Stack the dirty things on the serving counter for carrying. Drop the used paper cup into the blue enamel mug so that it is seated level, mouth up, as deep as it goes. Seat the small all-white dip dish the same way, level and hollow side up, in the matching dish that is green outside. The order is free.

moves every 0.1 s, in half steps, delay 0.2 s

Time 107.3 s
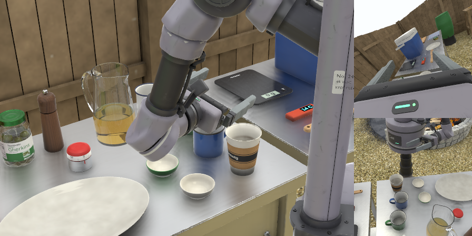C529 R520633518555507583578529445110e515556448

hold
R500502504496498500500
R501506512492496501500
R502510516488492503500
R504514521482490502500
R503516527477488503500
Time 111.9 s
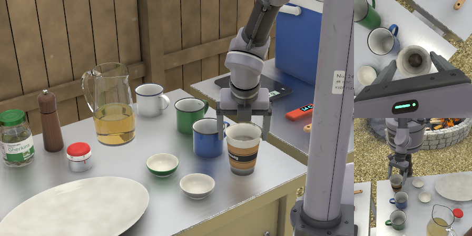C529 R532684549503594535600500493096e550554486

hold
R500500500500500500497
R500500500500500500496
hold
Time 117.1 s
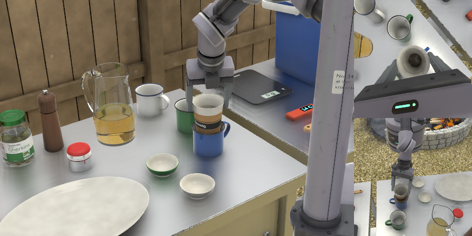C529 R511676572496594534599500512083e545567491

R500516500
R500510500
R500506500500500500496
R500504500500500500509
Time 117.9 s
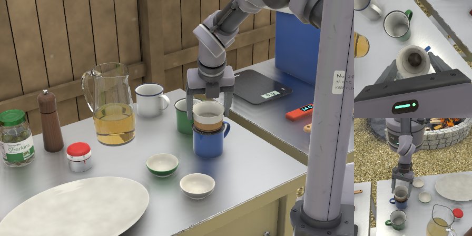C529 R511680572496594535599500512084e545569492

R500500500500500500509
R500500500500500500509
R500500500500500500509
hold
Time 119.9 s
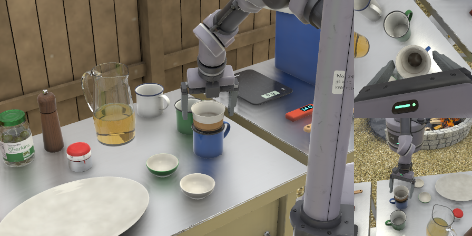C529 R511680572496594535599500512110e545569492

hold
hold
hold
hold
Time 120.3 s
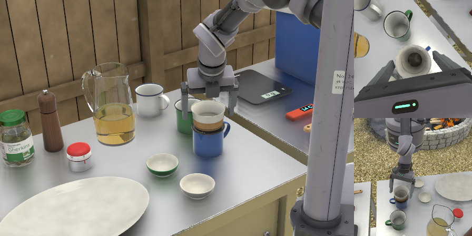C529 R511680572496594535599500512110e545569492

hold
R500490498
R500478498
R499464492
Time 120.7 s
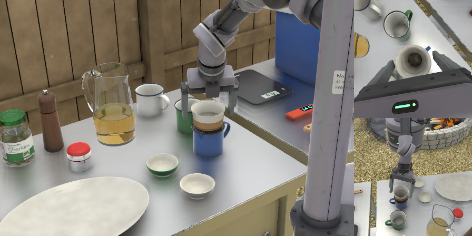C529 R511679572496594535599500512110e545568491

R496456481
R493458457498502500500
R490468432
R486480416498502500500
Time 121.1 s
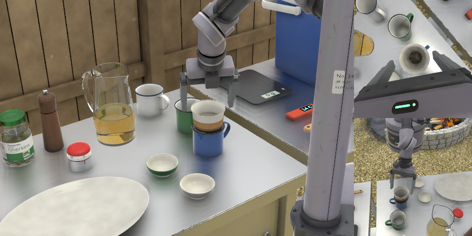C529 R510670566496594534599500512110e546560487

R483490405496504500500
R484498401494504499500
R484508401
R485524406494502499500
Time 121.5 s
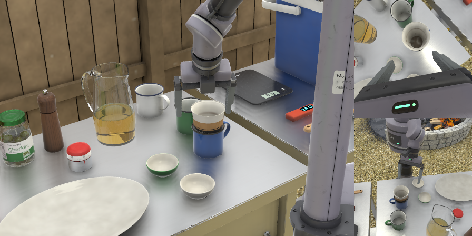C529 R507667547496594533600500510110e543548477

R486542414494504499500
R489562428
R491576444496502500500
R494578463496502500500
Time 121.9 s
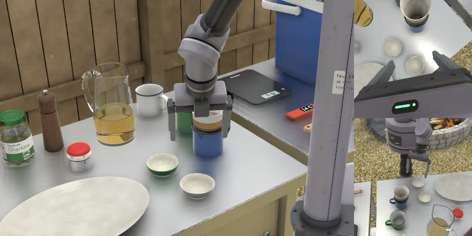C529 R504676528497595531600500508110e538547471

R498572480
R501552492498500500500
R500530496
R500514498
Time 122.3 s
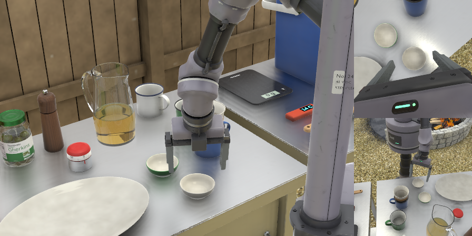C529 R503691523498596530600500507110e532556474

hold
hold
hold
R500510502
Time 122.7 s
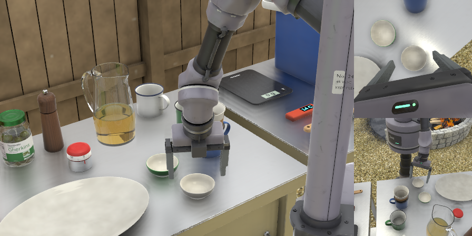C529 R503692522498596529600500507110e531558475

R500522502500500500484
R500530502
R500530502
R500526500
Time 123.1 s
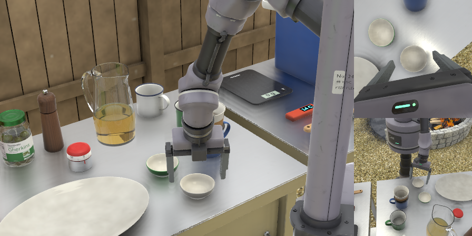C529 R503697523498596529600500507110e530561476

R500520500
R500514502
R500508502
R500504500
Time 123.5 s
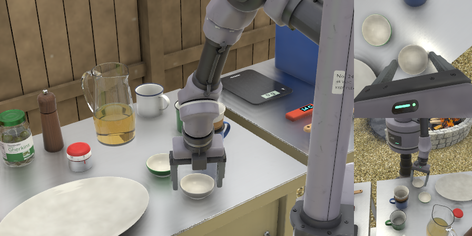C529 R503701523498596529600500507094e529564477

hold
hold
R500500500500500500497
hold
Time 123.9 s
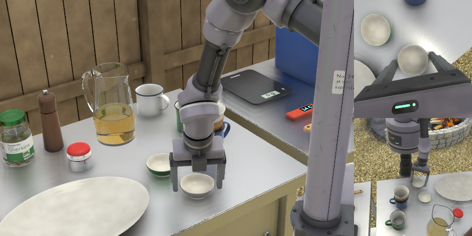C529 R503702523498596529600500507094e529565478

hold
hold
R500500500500500500497
hold
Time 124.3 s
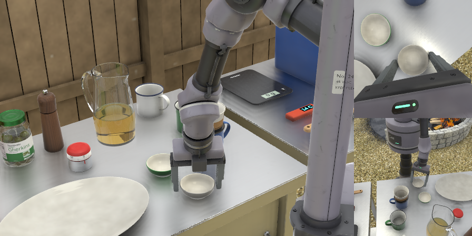C529 R503702523498596529600500507091e529565478

R500500500500500500497
hold
R500500500500500500497
hold
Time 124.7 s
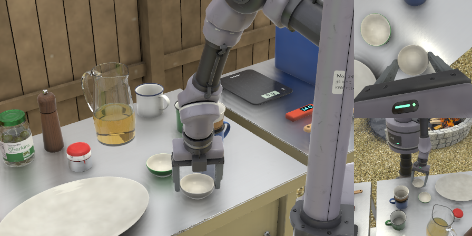C529 R503702523498596529600500507085e529565478

R500500500500500500497
hold
R500498500
R500492500
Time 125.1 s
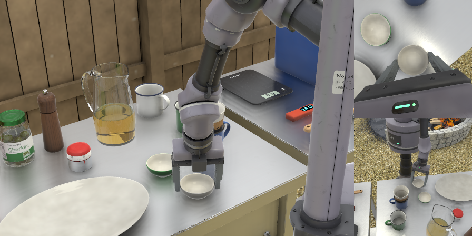C529 R503702523498596529600500507084e529565478

R498486500
R498472502500496500500
R496460503500490500500
R491458509500484500500
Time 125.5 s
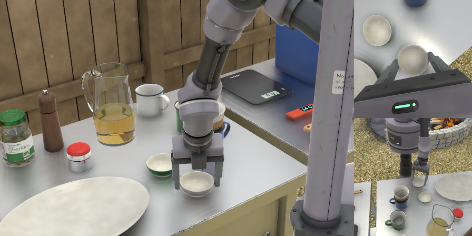C529 R502698523498596529600500508084e530563477

R482460514500480500500
R475468521500480500500
R471478525500480500500
R470488529500480500500
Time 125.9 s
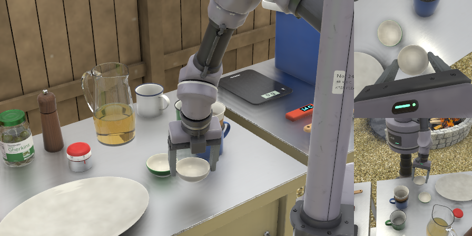C529 R499690526494596529598500522084e532557476

R471494527500484500500
R477498521500490500500
R482498516500494502500
R491500509500496502500
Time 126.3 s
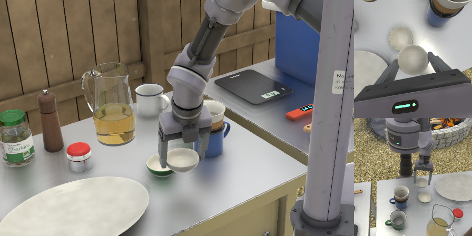C529 R493688531491596528595500533084e532559477

hold
hold
hold
R495498507
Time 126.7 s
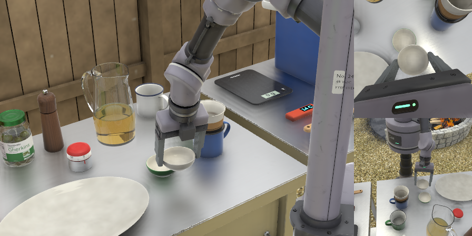C529 R491688533490596527594500535084e532561478

R486498518
R472502535
R462506548
R460514548
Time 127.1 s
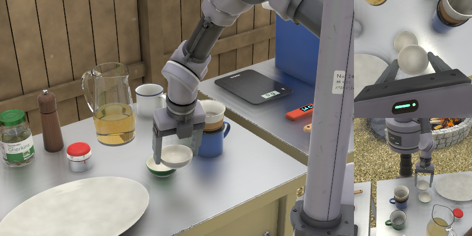C529 R488688537490596527594500535084e531564479

R465522542502500500500
R479526528
R491528511
R498524504
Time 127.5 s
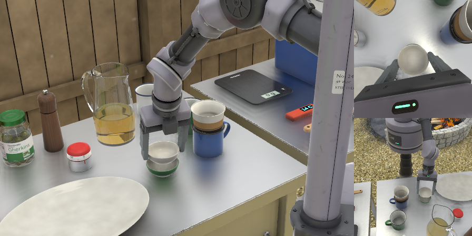C529 R481693546490596527594500535084e528576482

R500518502
R500512500
R498508500
hold
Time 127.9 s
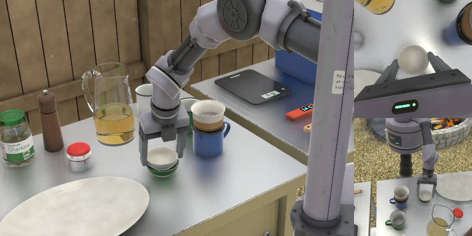C529 R481697546490596528594500535084e528580483

hold
hold
R502500500500500500526
hold
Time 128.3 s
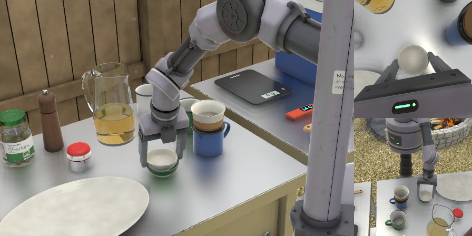C529 R480698546490596528594500535084e528580483

R500500500
hold
hold
hold
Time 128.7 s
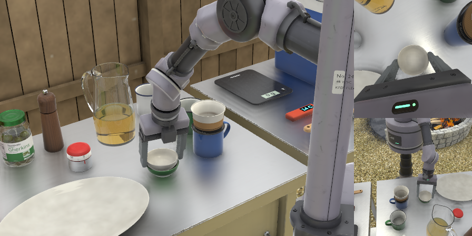C529 R480698546490596528594500535101e528580483

hold
hold
R500496500
R500488500
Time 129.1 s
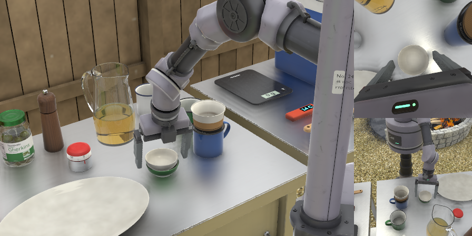C529 R480698546490596528594500535110e528580483

R500470498
R503452494
R506438483
R512428469
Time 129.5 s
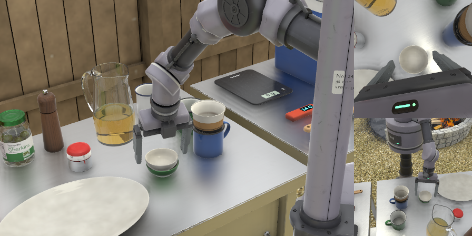C529 R481691546490595528594500535110e529574482

R515432460
R515442458
R512458465
R509474477
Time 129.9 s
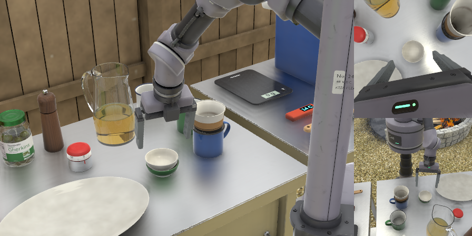C529 R484677538489595528594500535110e532558476

R505488489
R502496496
hold
hold
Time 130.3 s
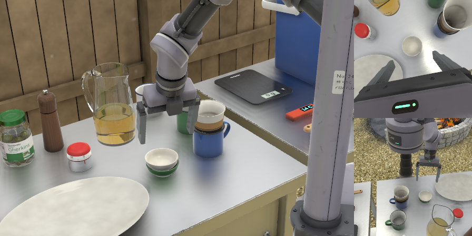C529 R485673535490595528594500535110e533554474

hold
hold
hold
hold
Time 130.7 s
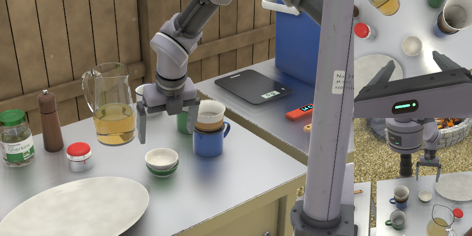C529 R485673535490596528594500535110e533554473

hold
hold
hold
hold
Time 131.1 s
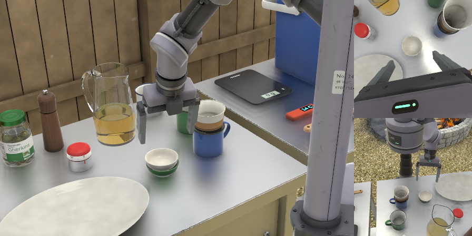C529 R485673535490596528594500535110e533554473

hold
hold
hold
hold
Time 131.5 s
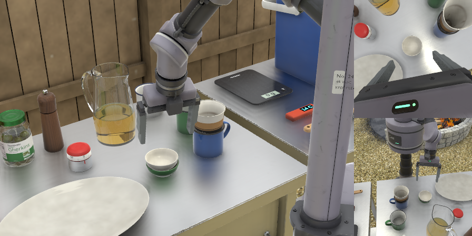C529 R485673535490596528594500535110e533554473

hold
hold
hold
hold
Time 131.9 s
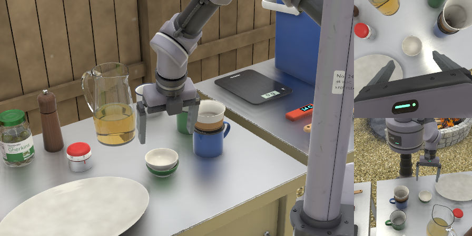C529 R485673535490596528594500535110e533554473

done
